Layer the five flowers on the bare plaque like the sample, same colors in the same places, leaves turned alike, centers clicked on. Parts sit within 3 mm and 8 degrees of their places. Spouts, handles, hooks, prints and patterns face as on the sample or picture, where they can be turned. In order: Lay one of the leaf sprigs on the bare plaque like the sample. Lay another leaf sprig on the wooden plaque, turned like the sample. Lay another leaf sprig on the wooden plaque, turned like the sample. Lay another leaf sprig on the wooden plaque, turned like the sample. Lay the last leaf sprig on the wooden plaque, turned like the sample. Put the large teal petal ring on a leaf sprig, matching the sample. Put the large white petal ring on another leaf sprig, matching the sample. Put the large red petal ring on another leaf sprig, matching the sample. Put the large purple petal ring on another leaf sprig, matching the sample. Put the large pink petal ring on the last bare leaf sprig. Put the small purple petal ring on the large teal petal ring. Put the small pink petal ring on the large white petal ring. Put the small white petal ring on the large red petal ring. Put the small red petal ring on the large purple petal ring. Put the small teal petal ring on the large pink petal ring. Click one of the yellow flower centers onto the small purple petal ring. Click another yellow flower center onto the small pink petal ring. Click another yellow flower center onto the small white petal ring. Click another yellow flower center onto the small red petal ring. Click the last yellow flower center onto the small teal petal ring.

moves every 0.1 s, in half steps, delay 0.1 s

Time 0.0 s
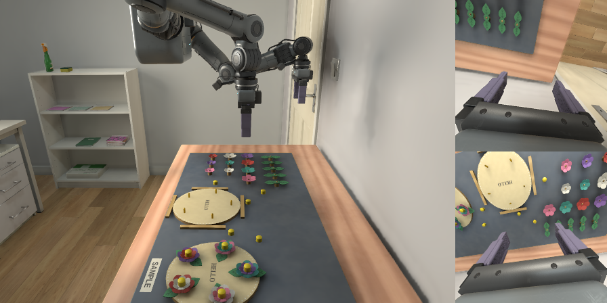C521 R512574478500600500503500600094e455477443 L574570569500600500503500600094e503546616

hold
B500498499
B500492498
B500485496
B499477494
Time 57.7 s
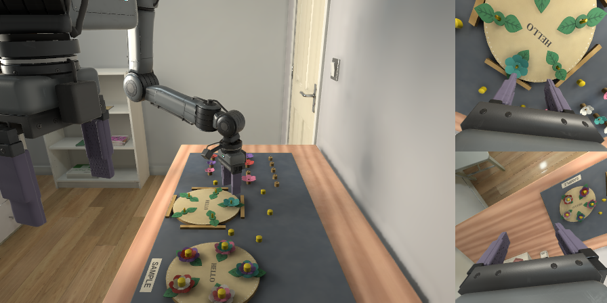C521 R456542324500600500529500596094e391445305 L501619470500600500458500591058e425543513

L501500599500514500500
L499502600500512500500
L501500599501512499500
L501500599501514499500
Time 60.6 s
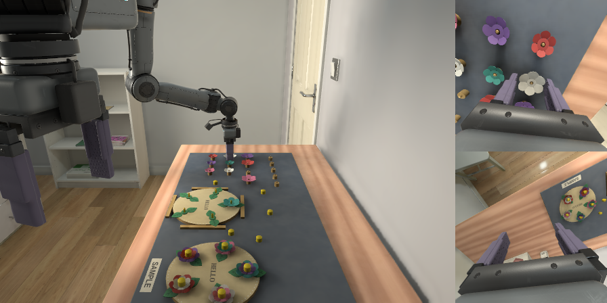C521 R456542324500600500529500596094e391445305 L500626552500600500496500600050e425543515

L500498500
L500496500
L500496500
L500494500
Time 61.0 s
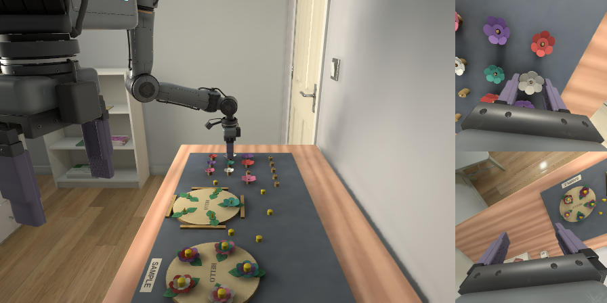C521 R456542324500600500529500596094e391445305 L500625552500600500496500600048e425543514

L500490500
L501484499
L500480497
L498476489
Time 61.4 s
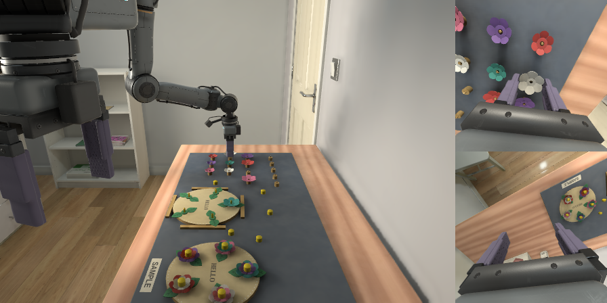C521 R456542324500600500529500596094e391445305 L500622552500600500496500600048e426543513

L496478474500498500500
L494484449499496501500
L491490427501496501500
L487494409501494501500
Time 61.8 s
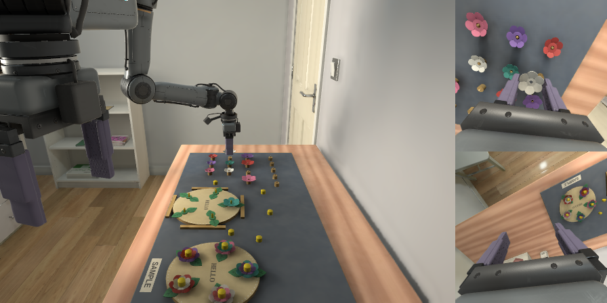C521 R456542324500600500529500596094e391445305 L499618544500600500494500600048e424543507

L485498397500494500500
L487500393499494499500
L488502395500492500500
L488502395500492500500
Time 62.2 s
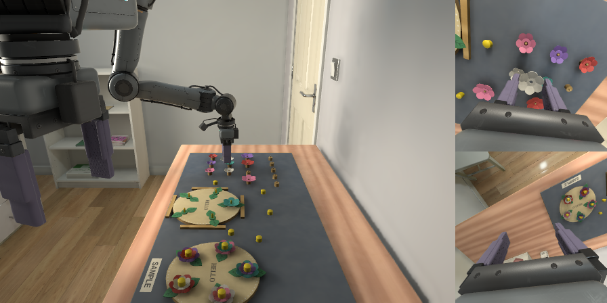C521 R456542324500600500529500596094e391445305 L496617521500600501490499599048e412541506

L487500393499494499500
L485500392497494500500
L487500393499494501500
L488500392500494500500
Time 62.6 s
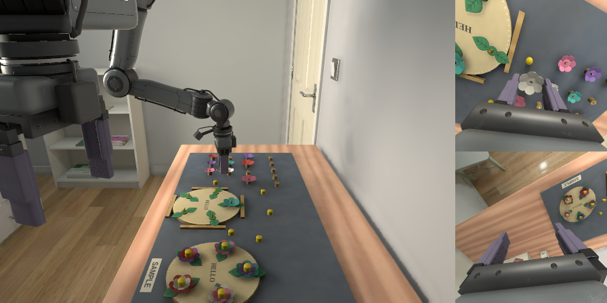C521 R456542324500600500529500596094e391445305 L494618498500600500484500599048e408539514

L485500392500494500500
L485500392497494500500
L485500392497494500500
L487502393500494500500
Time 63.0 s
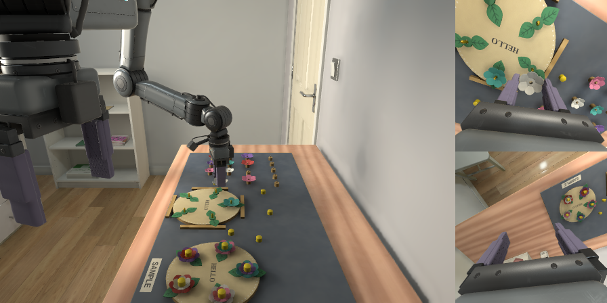C521 R456542324500600500529500596094e391445305 L491618474500600500479500598048e415540520

L487502393500494500500
L488504400499494501500
L487508409499494501500
L491508425
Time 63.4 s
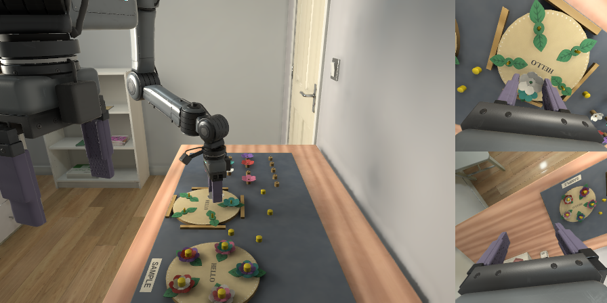C521 R456542324500600500529500596094e391445305 L488618454500600501475499597048e426543516

L493508442499498499500
L495506462
L495504477500498500500
hold
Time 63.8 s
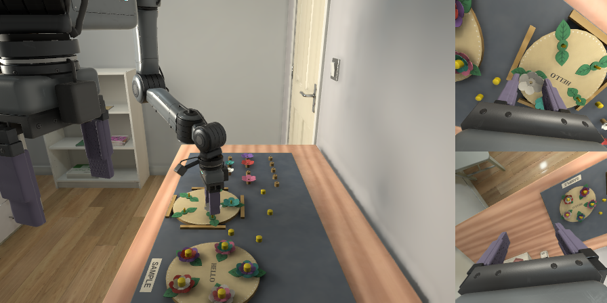C521 R456542324500600500529500596094e391445305 L487620440500600500473500596048e432544509

L500500497
hold
hold
L499504499
L497508500
